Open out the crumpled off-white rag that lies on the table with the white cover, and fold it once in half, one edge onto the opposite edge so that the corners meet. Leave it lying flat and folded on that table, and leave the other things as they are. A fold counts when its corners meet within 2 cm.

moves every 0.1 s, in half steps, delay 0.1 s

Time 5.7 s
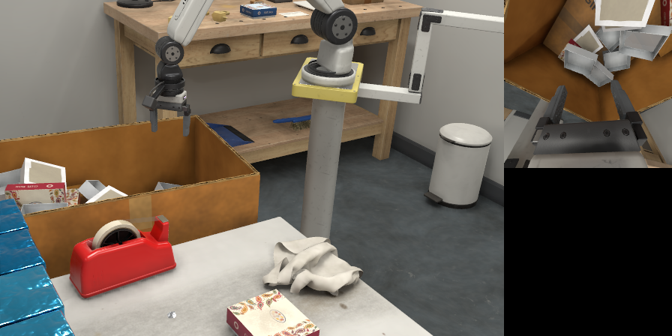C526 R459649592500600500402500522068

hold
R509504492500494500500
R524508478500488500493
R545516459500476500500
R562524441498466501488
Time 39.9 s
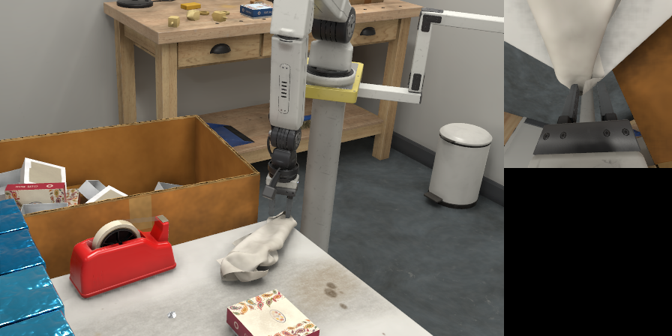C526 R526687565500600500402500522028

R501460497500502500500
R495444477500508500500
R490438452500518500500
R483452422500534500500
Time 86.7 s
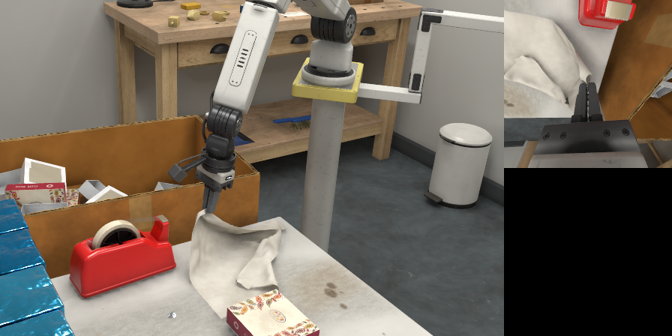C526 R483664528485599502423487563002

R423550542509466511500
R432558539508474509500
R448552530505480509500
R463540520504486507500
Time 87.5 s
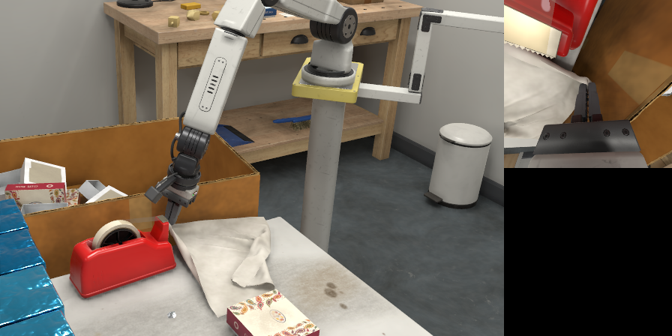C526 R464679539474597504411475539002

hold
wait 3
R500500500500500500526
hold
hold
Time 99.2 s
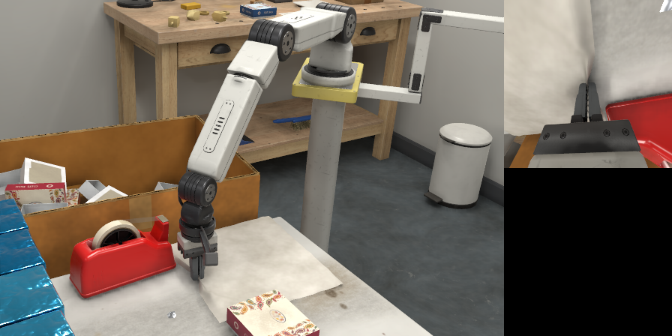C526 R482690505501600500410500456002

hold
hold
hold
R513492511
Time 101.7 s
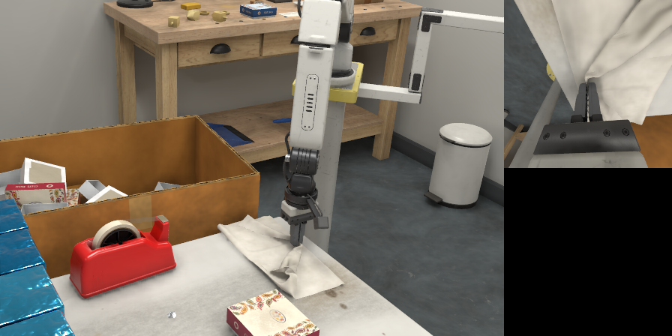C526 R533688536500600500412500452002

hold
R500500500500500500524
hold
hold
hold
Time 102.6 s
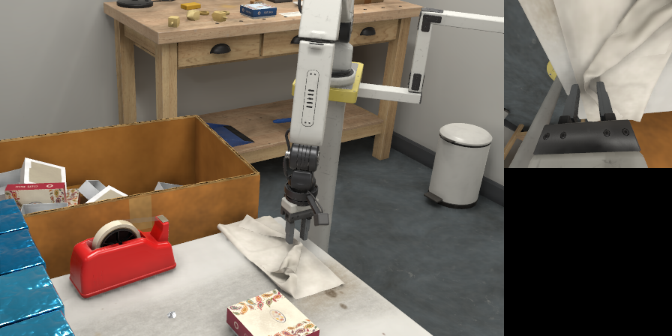C526 R533684535500600500412500452026

R475454475500528500503
R469468468499546503500
R465482465500560504500
R462492460500566504500
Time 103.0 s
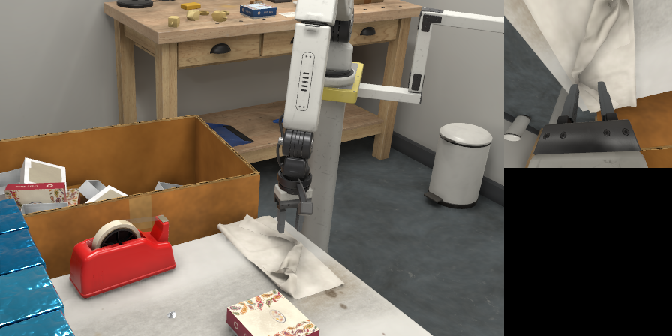C526 R528676530498600500403498476029

R461500458499562503500
R458508458499552503500
R459516459499538503500
R464526464499520503500
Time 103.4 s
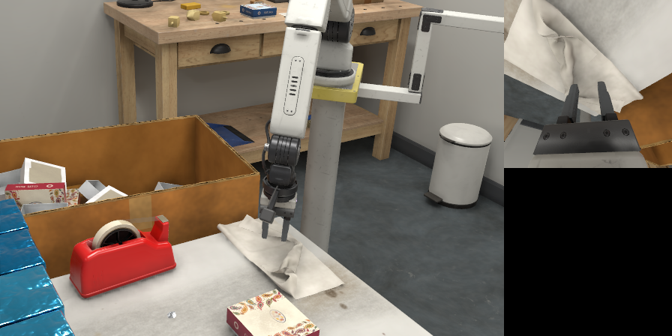C526 R519676521496600501402496517029

R472528470
R485518483
hold
hold
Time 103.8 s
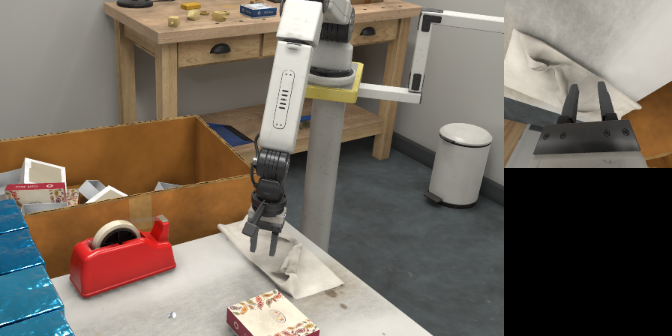C526 R514681516496600501403495523029

R503502501500510500500
R505506501500522500500
R507510500500528500500
R507510500500528500500
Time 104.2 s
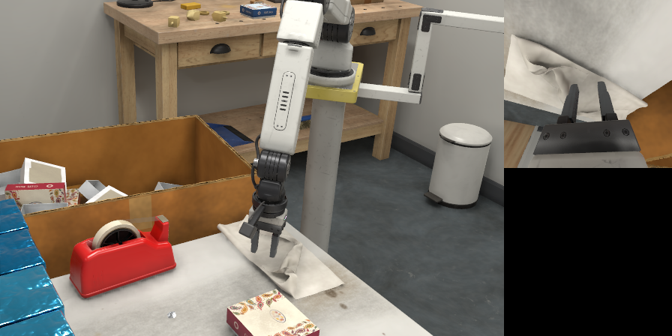C526 R515682516496600502406495533029

R505508501500528500500
R505508501500528500500
R505508501500528500500
R505508501500528500500
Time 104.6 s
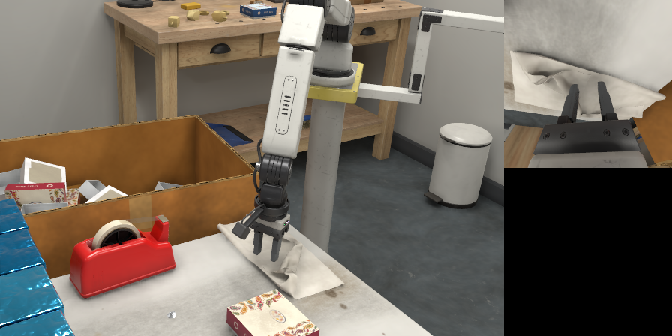C526 R516684516496600503414495552029

R505508501500528500500
R505510501500528500500
R504510500500528500500
R503508501500528500500
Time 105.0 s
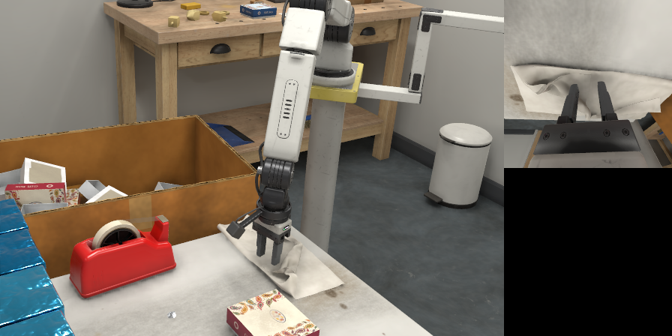C526 R517685516497600503427495568029

R503508501500528500500
R500510500500526500500
R500512500500516500500
R500514500
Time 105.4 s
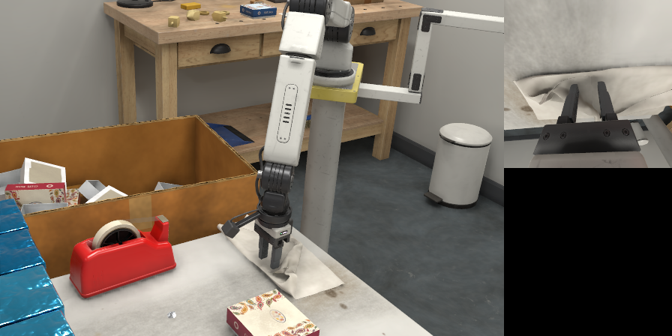C526 R518687516497600504442495581029

R500514500
R500512500500500500493
R501508497
R504508495500500500490
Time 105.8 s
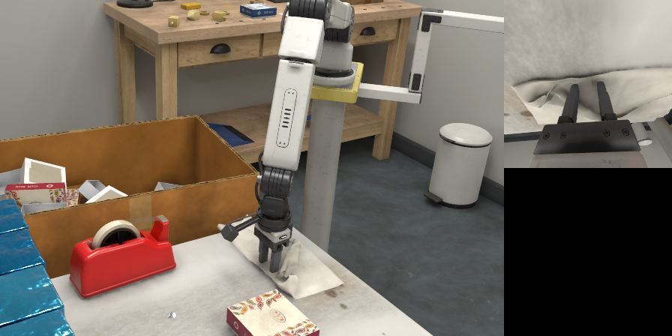C526 R518690516497600504443496582022

R504508495500500500490
R506508494500500500491
R506508494
R507508496503500501495
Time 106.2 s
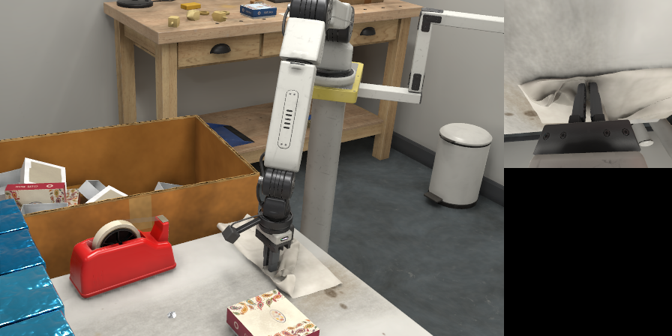C526 R519690515498600503443496582006

R507508496
R507508496
hold
hold
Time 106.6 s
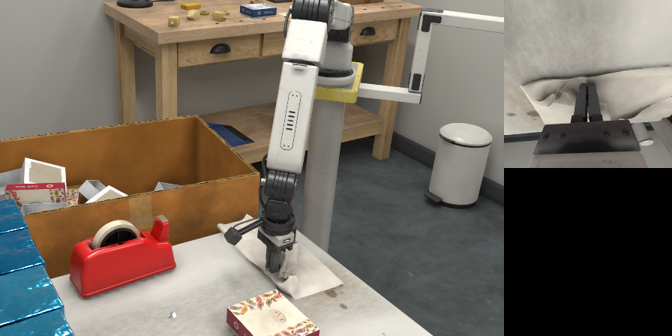C526 R520690513497600504443495582002

hold
R507486500499488498500
R514462496498474497500
R522436489495462496500
R529424487495454496500
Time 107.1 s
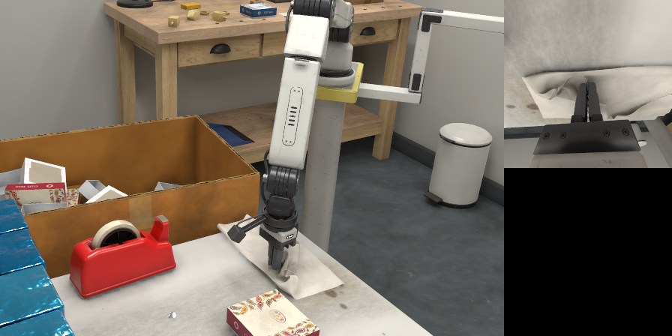C526 R521686513498600502436497577002

R532440487498446497500
R532464487499442498500
R532478487500442500500
R535482484500442500500
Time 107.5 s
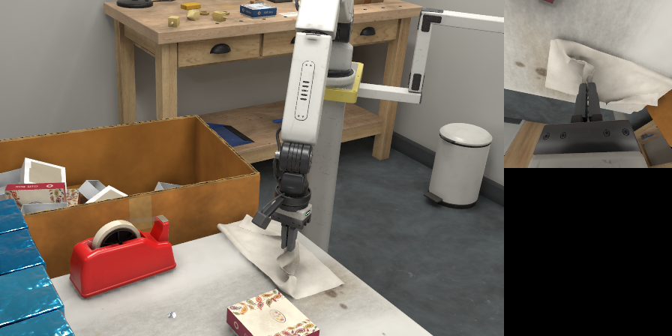C526 R527674510500600500412500547002

R536484483500442500500
R537488484500442500500
R537494487500442500500
R536504490500442500500
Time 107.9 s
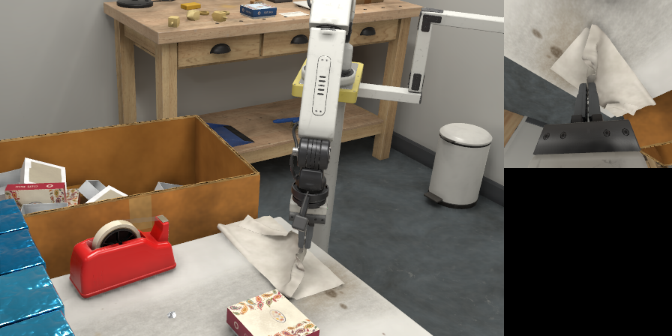C526 R535670507500600500400500506002

R539522495500444500500
R544540499500446500500
R540556501500454500500
R534564502500468500500
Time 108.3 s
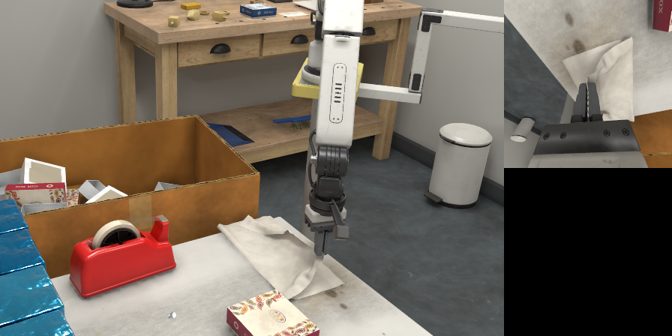C526 R544675506500600500406500465002

R526560500499484498500
R517550501
R510528501500500500500
R503510501
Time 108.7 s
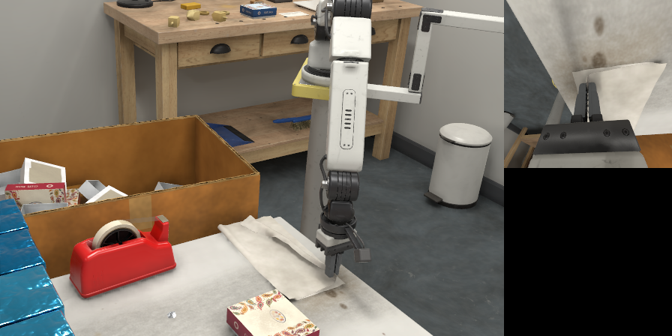C526 R549687506500600500412500452002

hold
hold
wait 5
R505500504500498500514
R511498507500498500528
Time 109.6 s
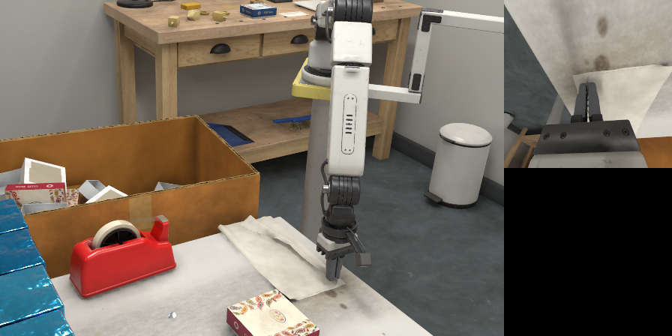C526 R550688506500600500412500452002

R516498507500500500500
R517496508500500500510
R515482509
R511464507500500500506
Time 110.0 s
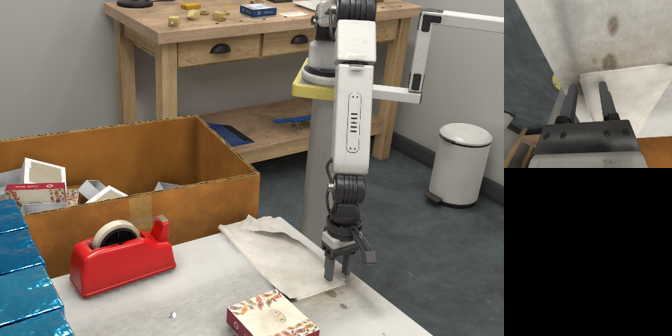C526 R553688508500600500413500451033

R493446504
R469438503500500500504
R439454504
R418480508
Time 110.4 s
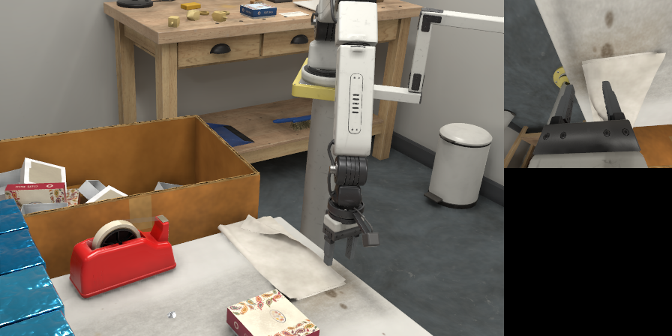C526 R551677509500600499413500451043

R411504512
R416520516
R430528517
R450526514
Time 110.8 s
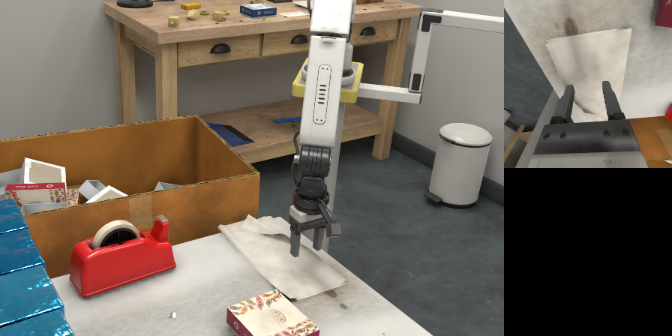C526 R533677511500600500413500451043

R472516508
hold
hold
hold
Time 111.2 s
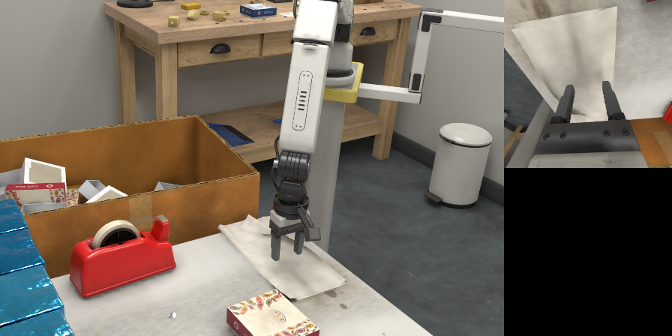C526 R526680513500600500413500451043

R500514500
R500528500
R500534500
R500532500
R500526500
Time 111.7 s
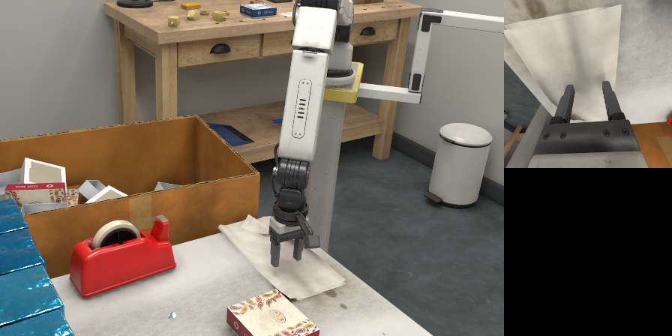C526 R526685513500600500413500451043

R500520500
R502514499
R500510500
R500506500
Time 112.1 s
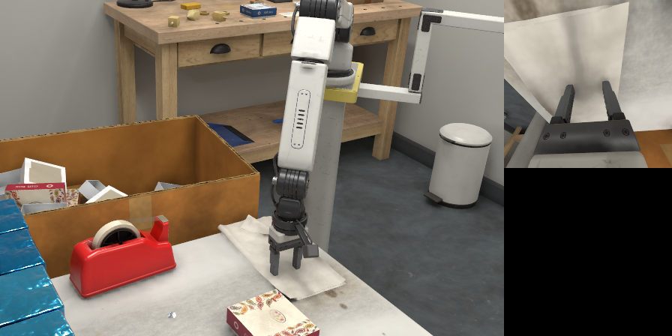C526 R526690513500600500413500451043

hold
hold
R511504487
R519504470
R526504458
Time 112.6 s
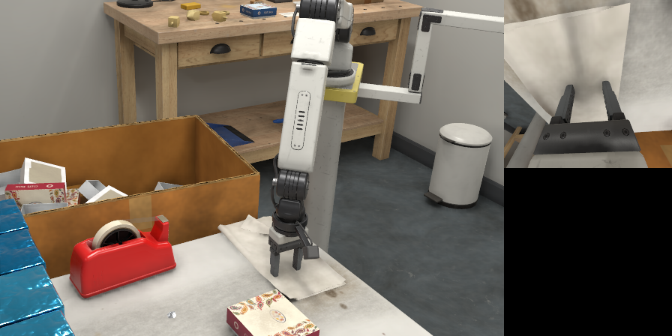C526 R527690512500600500413500451043

R531504451
R528504457
R527504460
R519504474
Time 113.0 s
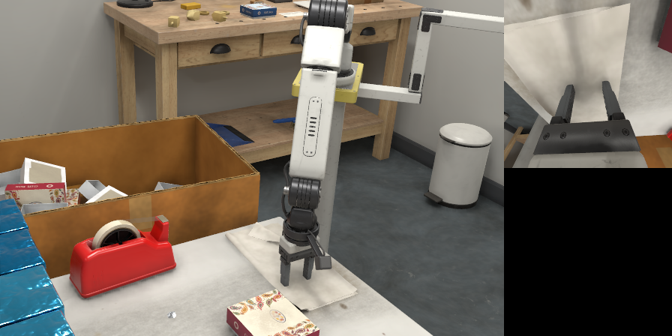C526 R532690504500600500413500451042

hold
hold
R501504497
R501500497500502500497
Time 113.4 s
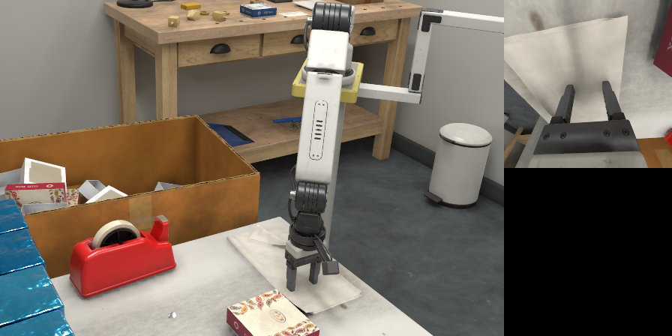C526 R534690501500600500413500451043

R500484500
R497464507500498500497
R483446527501492502500
R470442551503488505500
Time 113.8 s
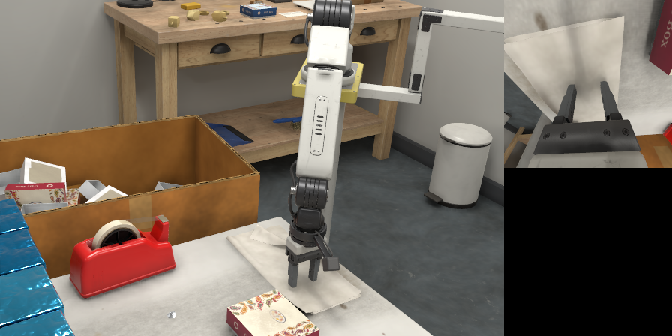C526 R534686501500600500413500451037

R455458579506480510500
R443476598507472512495
R439486607510470513500
R439490607510472513500
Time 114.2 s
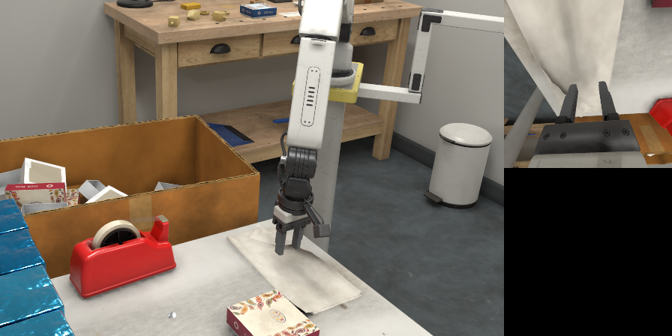C526 R525677516493600503421497439032

R442502601509476511500
R449514590507480507500
R463524567505488504500
R477528542503496501497
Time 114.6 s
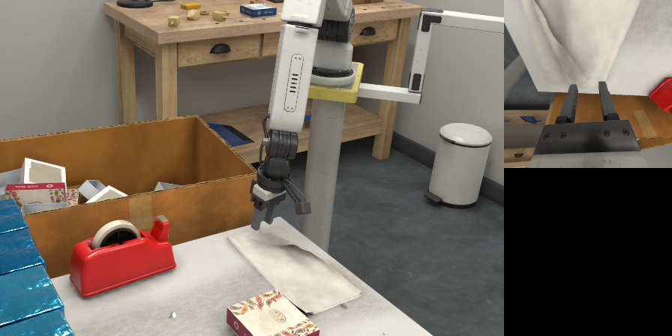C526 R513677538485599507434495425032

R489520521503500501497
hold
R500500500
R500500500
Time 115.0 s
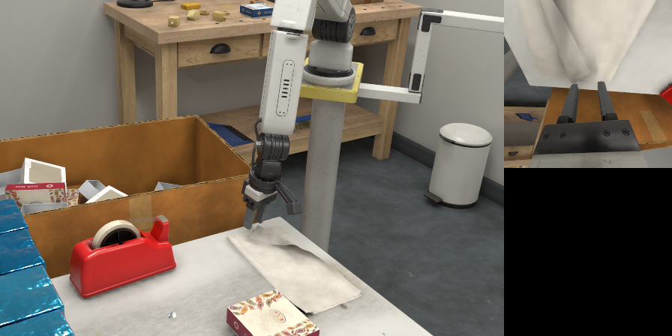C526 R510681543484598508435496424029

hold
hold
R502522496492500495504
R505540492488500491500
R504538495491500494500
